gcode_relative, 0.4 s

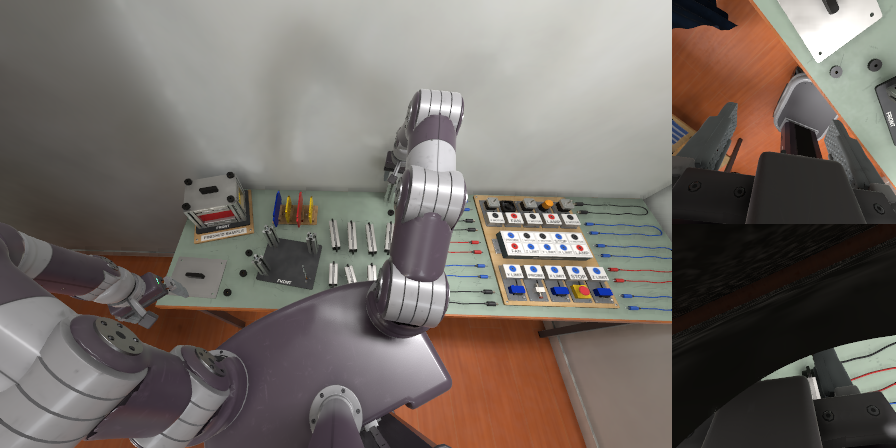R 483 -466 151, 14 -10 -98, -60 -80 -1, 52. L 310 321 217, 1 1 -100, 25 -97 0, 94. Base. Camera 4 -27 888, 45 -19 -87, -39 -92 0

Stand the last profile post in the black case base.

T1 G91 G1 X4.1 Y-1.7 Z-24.1
